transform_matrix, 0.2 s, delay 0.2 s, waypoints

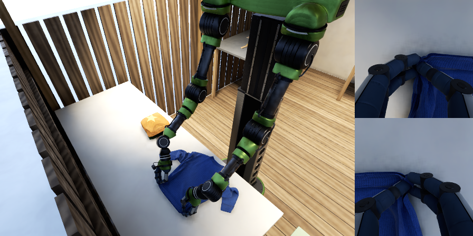R 619 -73 26, 44 0 -90, 0 -100 0, 0, tips 0 -14 144, 12 -1 145, -12 -1 146. L 619 174 26, 44 0 -90, 0 -100 1, 0, tips 0 12 144, 12 -1 146, -12 -1 145. Base. Camera 919 590 1134, -43 -62 -66, -79 61 -5
right matrix: 0.899 0.003 0.438 0.619 0.003 -1.000 0.002 -0.073 0.438 -0.001 -0.899 0.026; gripper: 0.000; thumb: 0.000 -0.014 0.144; index: 0.012 -0.001 0.145; middle: -0.012 -0.001 0.146
left matrix: 0.898 0.004 0.440 0.619 0.006 -1.000 -0.003 0.174 0.440 0.006 -0.898 0.026; gripper: 0.000; thumb: 0.000 0.012 0.144; index: 0.012 -0.001 0.146; middle: -0.012 -0.001 0.145
base: 0.000 0.000 0.000

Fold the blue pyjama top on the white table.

right matrix: 0.899 0.003 0.438 0.619 0.003 -1.000 0.001 -0.073 0.438 0.000 -0.899 0.026; gripper: 0.011; thumb: 0.000 -0.021 0.145; index: 0.012 0.018 0.147; middle: -0.012 0.019 0.147
left matrix: 0.898 0.005 0.440 0.619 0.007 -1.000 -0.002 0.174 0.440 0.005 -0.898 0.026; gripper: 0.013; thumb: 0.000 0.023 0.145; index: 0.012 -0.021 0.146; middle: -0.012 -0.020 0.146
